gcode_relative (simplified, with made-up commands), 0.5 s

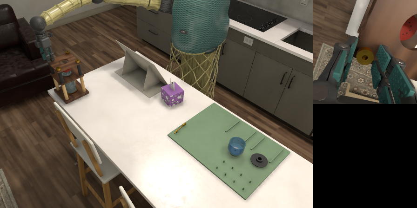R 930 -598 291, 0 1 -100, 18 98 1, 35. Base. Camera 1840 762 1250, -63 -38 -67, -52 85 1

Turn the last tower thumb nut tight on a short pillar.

G91 G1 X0.0 Y-0.2 Z0.2 A-0.5 B0.1 C55.7 S35.4
